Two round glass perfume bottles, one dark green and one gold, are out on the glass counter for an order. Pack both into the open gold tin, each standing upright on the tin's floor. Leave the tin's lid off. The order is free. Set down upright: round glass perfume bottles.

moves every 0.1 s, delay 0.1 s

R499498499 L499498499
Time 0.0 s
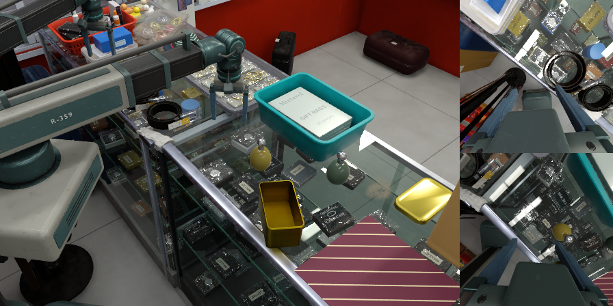C542 R498693502501600500599500487080e478630487 L379693599500600500599500488080e370630576

R499498499501501500500 L499498496
R501498498503503500500 L499498490
R503498497505506499500 L499498480
R505497497508508499495 L499498471
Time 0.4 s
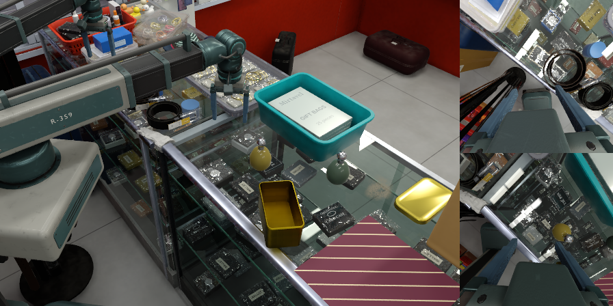C542 R499693502501600504598500483080e478630485 L379693595500600500599500488080e370630572

R506496496510511498500 L498498463
R507495495511513497493 L498498457
R508494496512513496500 L498498453
R509492496512513495500 L499498452
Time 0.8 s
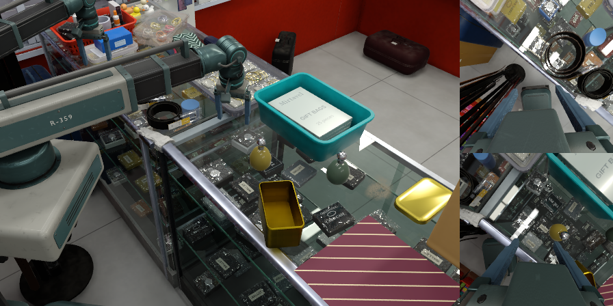C542 R503692501507598519594500466073e477630475 L379693578500600500599500488080e369630555

R509492495511513495500 L498498456
R509490495511514494496 L498499460
R509489496511514494500 L499499469
R509488495511513493500 L499499479
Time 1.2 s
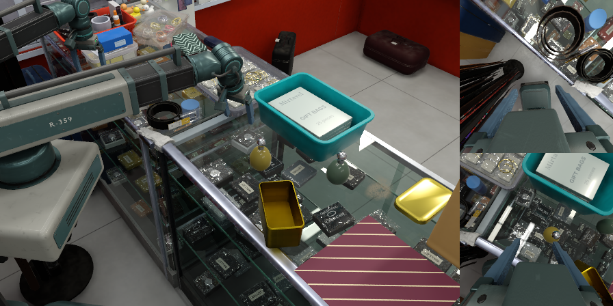C542 R507689499519593532585500448069e473630467 L379693562500600500599501488080e367630540

R509487495510513493500 L499499488
R509486495510513492496
R509485495510513492500
R509484494509513491497
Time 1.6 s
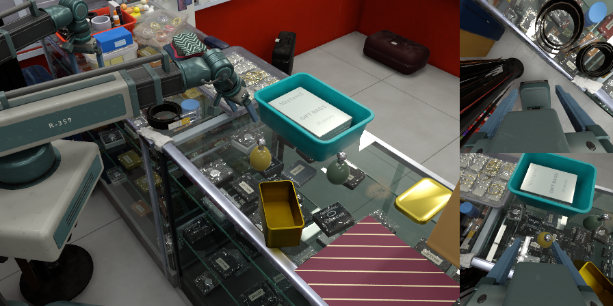C542 R511683497536585540574500433065e467630461 L379693559500600500599500488080e367630537

R509483494508513491500
R510481494508514490500
R509481495508513490500
R508482495507512491500
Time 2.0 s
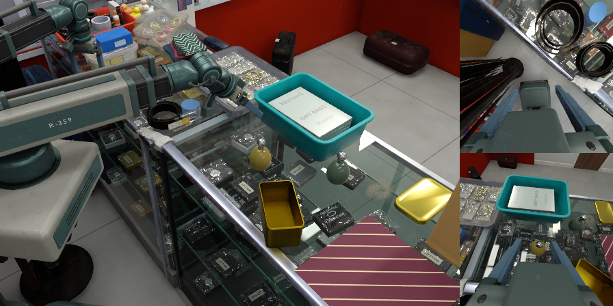C542 R516677495554574540559500419062e460630458 L379693559500600500599500488080e367630537

R506485495505509493500
R504489496503506495497
R502493498502504497497
R500496499501502498497
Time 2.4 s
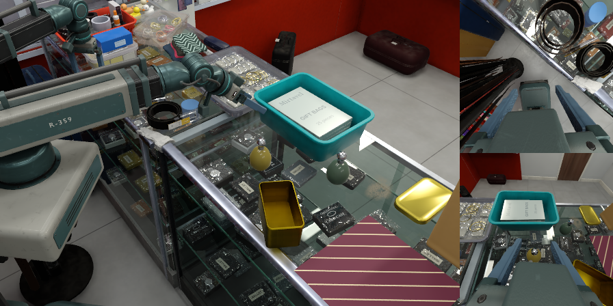C542 R518672494564567538551500414062e456630458 L379693559500600500599500488080e367630537

R499498499500500499497
hold
hold
hold
hold
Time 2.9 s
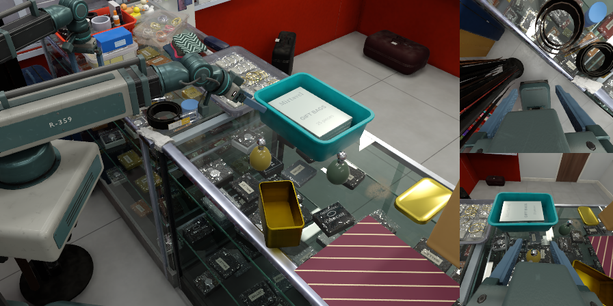C542 R518672494564567538551500414059e456630458 L379693559500600500599500488080e367630537

hold
L498499498
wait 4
R499503499e500504500 L499503499e499504500
R499509499e500511500 L498510499e499511500
